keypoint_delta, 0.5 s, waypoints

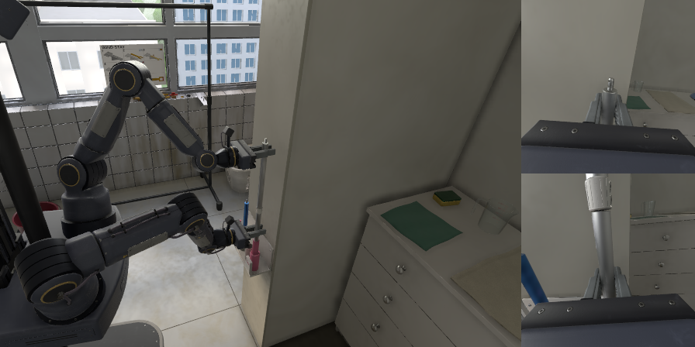R 69 905 989, 89 8 44, 44 0 -90, 19. L 71 552 989, 91 -1 42, 42 -1 -91, 19. Base. Camera 1715, 4 55 84, 100 -7 0

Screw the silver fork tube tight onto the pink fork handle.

R534499462413502573430502608 L492500559498502366540502353 B500500500
